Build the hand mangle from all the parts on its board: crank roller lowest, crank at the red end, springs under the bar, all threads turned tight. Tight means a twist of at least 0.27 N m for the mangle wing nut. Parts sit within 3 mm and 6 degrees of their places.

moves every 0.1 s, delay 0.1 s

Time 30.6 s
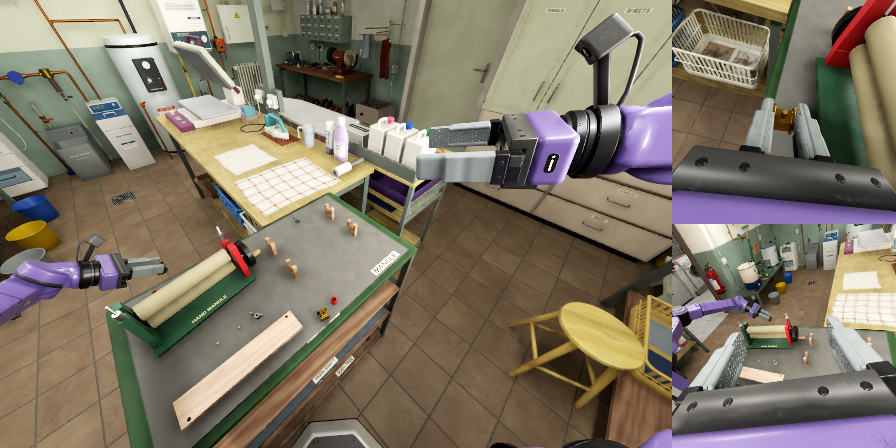C544 R530533321412525540542505591094e634564254 L370633350549559564579500439026e368576238

L518455493501475499500
L523463490501475499500
L528470486501475499500
L533478483501474499500
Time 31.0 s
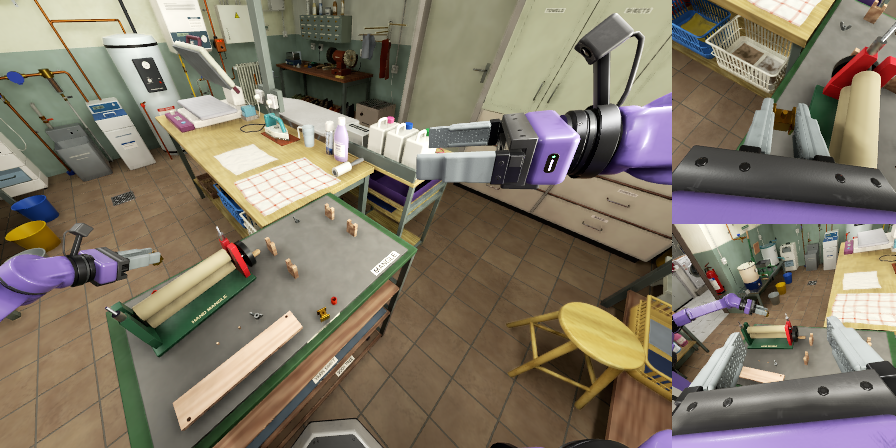C544 R530533321412525540542505591094e634564254 L377621347529558576593500464026e368581222

L537484482500474500500
L538488484500475500500
L538490487500475500500
L536491493501474500500
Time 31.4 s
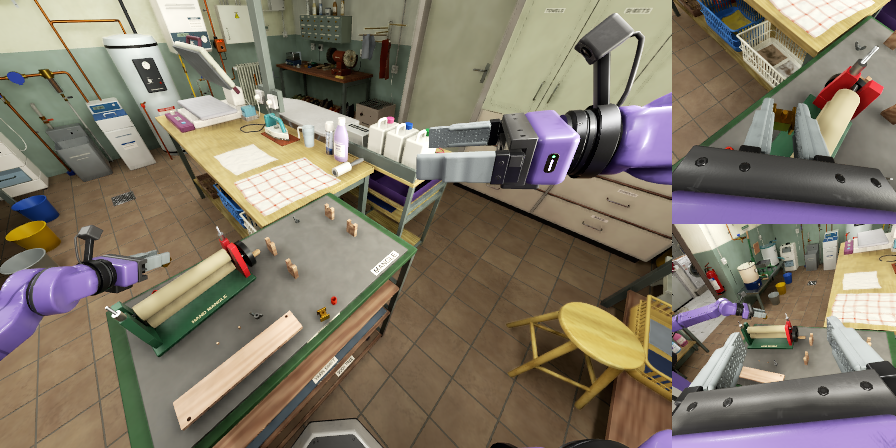C544 R530533321412525540542505591094e633564254 L389616341506559581600501492026e370582215

L534492498501474500500
L533491504502474500500
L531491508502474500500
L531491513501474500500
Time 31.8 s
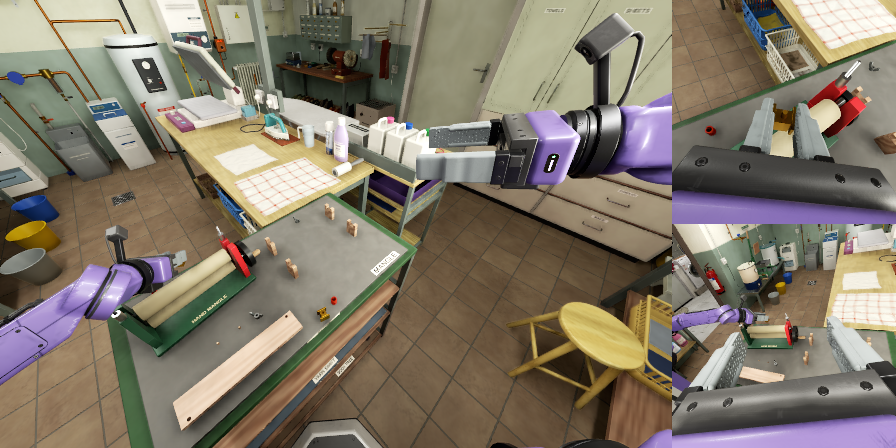C544 R530533321412525540542505591094e634564254 L401614342482558579598501521026e368579226

L530491517501474500500
L529491521501474500500
L528492525501474500500
L527492528500474500500
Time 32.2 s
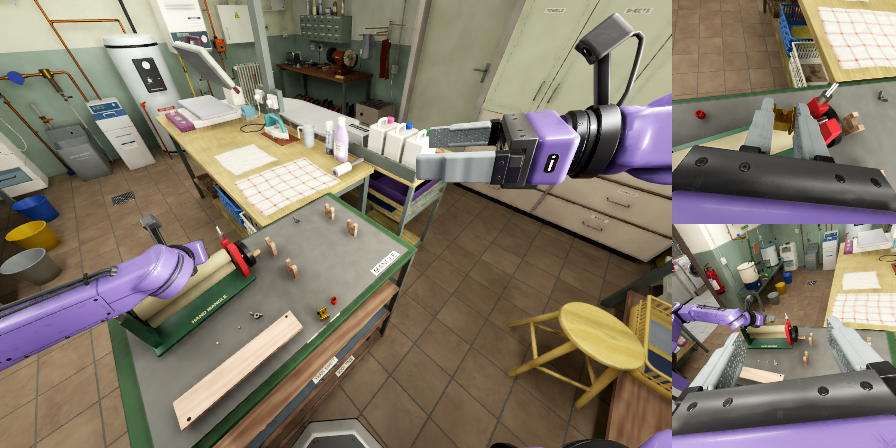C544 R530533321412525540542505591094e634564254 L410611348460558571587500549026e371570252

L527492531500474500500
L525496530500476500500
L522501527500478500500
L515509518501483500500
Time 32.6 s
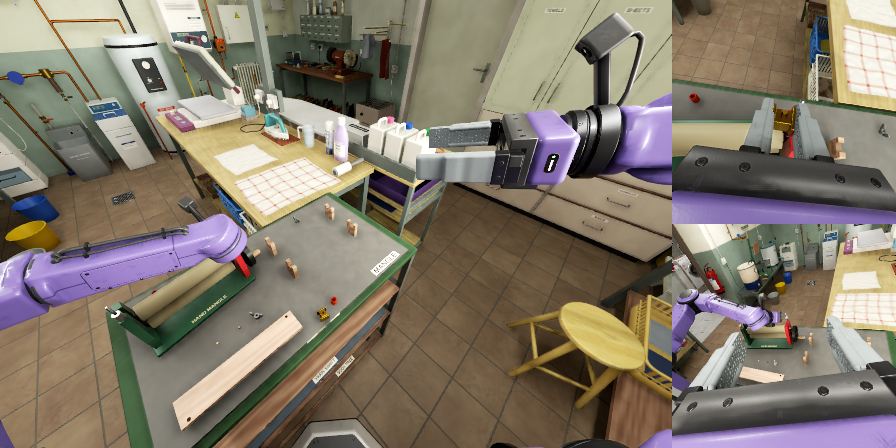C544 R530533321412525540542505591094e633564254 L418610358441558557570500572026e385562276

L508513510501489500500
L503511503500494500500
hold
hold
